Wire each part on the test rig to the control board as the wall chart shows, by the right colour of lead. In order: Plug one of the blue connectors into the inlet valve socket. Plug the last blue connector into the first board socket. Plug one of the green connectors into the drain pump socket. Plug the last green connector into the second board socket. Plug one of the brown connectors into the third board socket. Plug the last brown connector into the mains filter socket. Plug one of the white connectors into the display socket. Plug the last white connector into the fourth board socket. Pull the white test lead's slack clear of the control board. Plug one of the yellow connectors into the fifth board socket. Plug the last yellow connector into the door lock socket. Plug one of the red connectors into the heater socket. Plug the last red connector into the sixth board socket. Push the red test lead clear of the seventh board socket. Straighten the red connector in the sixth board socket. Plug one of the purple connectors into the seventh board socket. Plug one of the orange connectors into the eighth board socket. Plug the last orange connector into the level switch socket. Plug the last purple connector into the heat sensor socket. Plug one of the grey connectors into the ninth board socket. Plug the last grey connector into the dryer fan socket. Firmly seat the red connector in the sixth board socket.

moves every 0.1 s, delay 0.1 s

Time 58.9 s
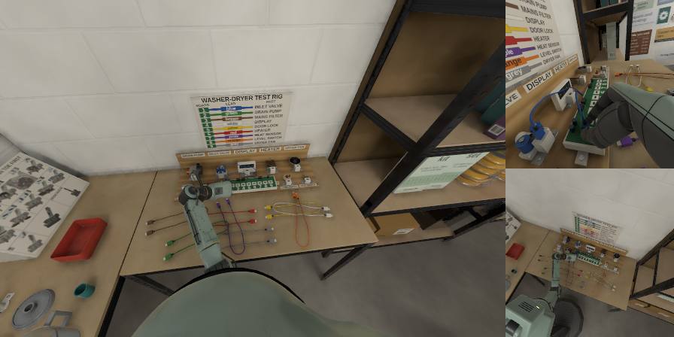C545 R461683400499572569600497504002t519541649i522569651m508554575r487552567e473657283 E483546

R500514501t501527490
R500511501
R500512501t504527490
hold
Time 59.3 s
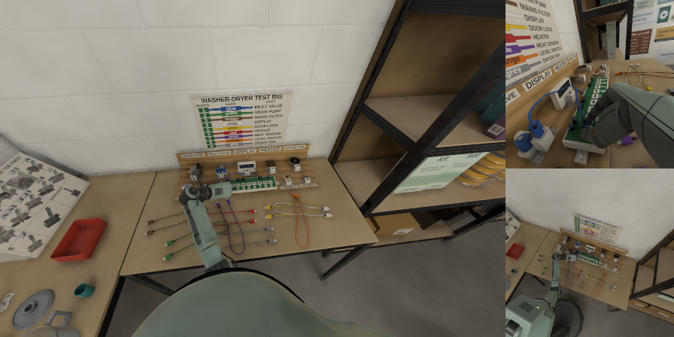C545 R461684400499572569600498504002t519541649i522569651m508554575r487552567e473657283 E483546

R500511501
R500507501
R500503501
R500501501
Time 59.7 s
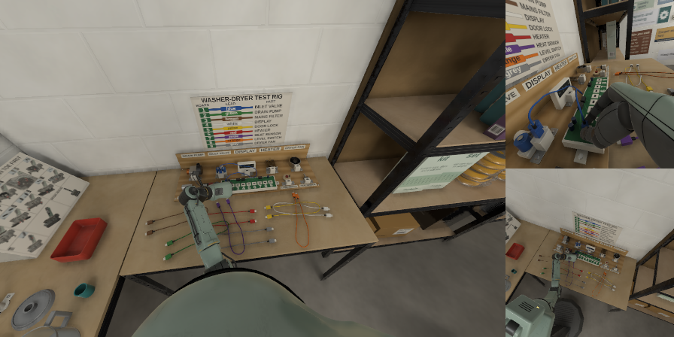C545 R461684400499573569600498504002t520541649i522569651m508554575r487552567e473657282 E483546

R500499501
hold
Rt503524491i504476490
Rt503517495i503483494
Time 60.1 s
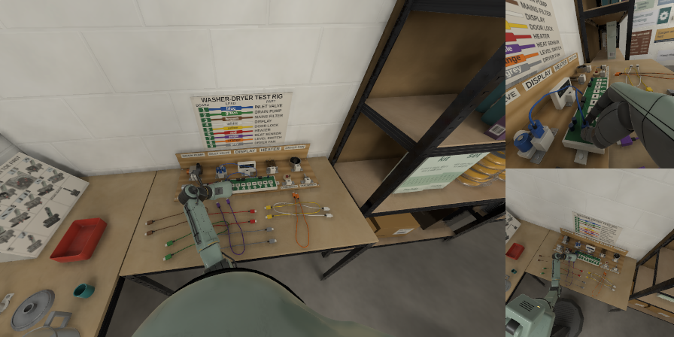C546 R461684399499573568600498504002t519541649i521570651m508554575r487552567e473657282 E483546

Rt502513496i502487495
R501500500
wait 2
R501502500
R501505500t502511497i502490497
Rt501504499i501497499
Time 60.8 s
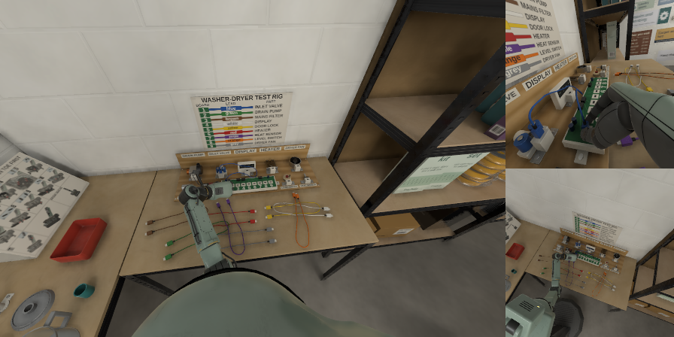C546 R461684400499573568600498504003t519540649i522570650m508554575r487552567e473657282 E483546

Rt499500500i500501500
Rt499499500
Rt499500500
Rt499500500
Rt499498500i499502500
Rt499495500i499506500m500500502r500499502
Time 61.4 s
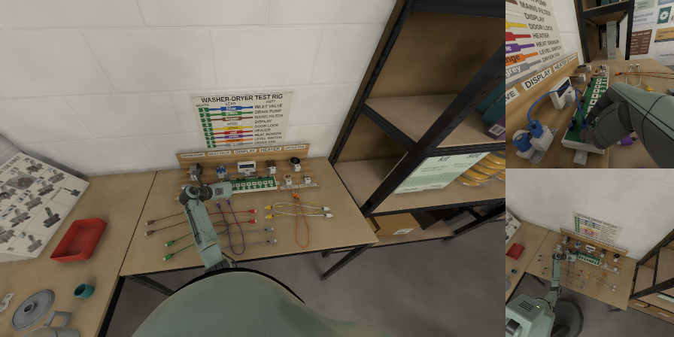C546 R461684400499573568600498504005t520538649i522571651m508554575r487552567e473657282 E483546

R500502500m500499506r500499506
R499502500t498496500i499503500m500497507r500499506
Rm500499508r500499507
R499500500t498497500i500499500r500499506
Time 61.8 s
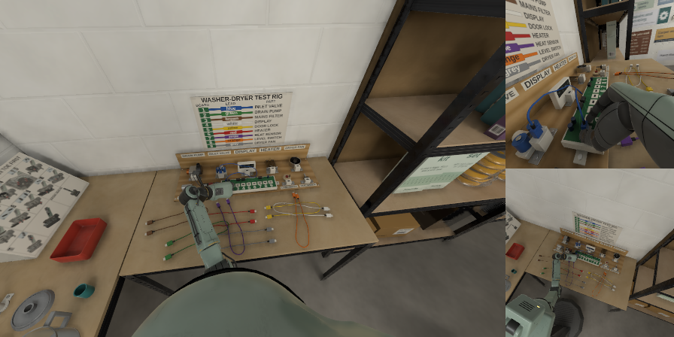C546 R461685399499573568600498504009t521537649i520577651m509551582r487550573e473657282 E483546

Rt497496500m499501505r500498505
Rr500499503
R500500500m500500503
hold
